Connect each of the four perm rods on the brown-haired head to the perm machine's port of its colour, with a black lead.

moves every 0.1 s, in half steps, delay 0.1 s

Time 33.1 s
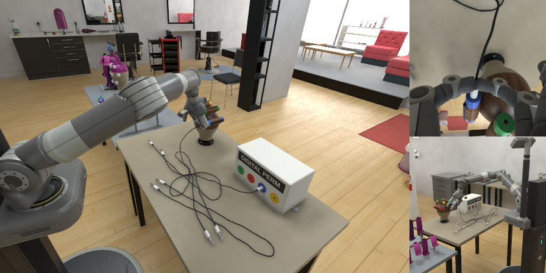C531 R500636502519595525440491579000t500485658i530605671m500507660r470605671e464555390

R503498501i500498501m500479486r500498501
R498498501t500515491i500497501m500478485r500497501
R497498499
Rt500516490i500498501m500477483r500498501
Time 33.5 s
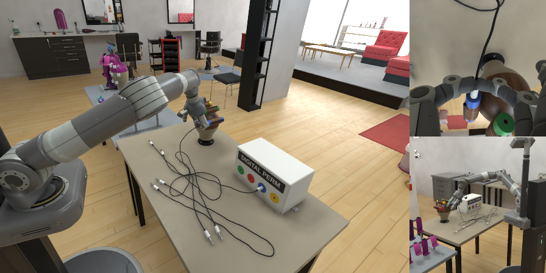C531 R500635502519595525439491579000t500486658i530602673m500506660r470602672e463554390

Ri500498501m500476483r500498502
Rt500514492i500494503m500480487r500494503
Rt500510494i500492504m500485490r500492504
Ri500494503m500486491r500494503
Rt500510494m500485491
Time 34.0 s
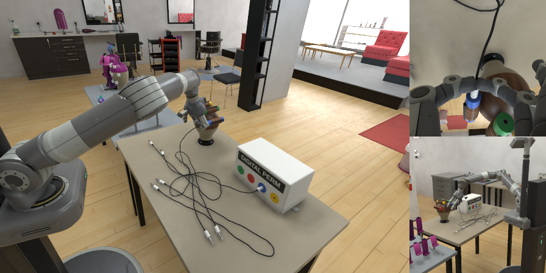C531 R500635502519595525439491579000t500486659i530597675m500507660r470597675e463554389

R498498501r500499500
R496498499
Rt500511494m500484490
Rt500513492i500501500m500481487r500501500
Rt500515491m500479485
Rt500517489m500476482
R498498501t500515490i500503498m500479484r500503499
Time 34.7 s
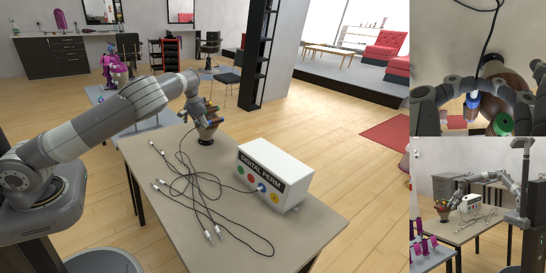C531 R500635502519595525439491579000t500486659i530595676m500506661r470595676e463554389

Rt500506495i500514492m500492492r500514492
Rt500496498i500520489m500507498r500523486
Rt500492499i500522486m500513499r500519488
Rt500491499i500516489m500515500r500516489
Rt500493500i500506494m500510501r500511491
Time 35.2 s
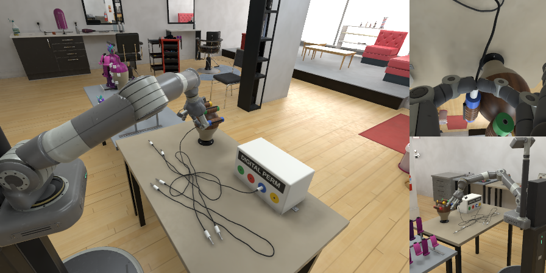C531 R499635502519595525439491579004t500483658i530615665m500511659r470614665e463554389

Rt500497500i500505496m500503501r500507494
Ri500505496
R501500497r500504496
Rt500501501
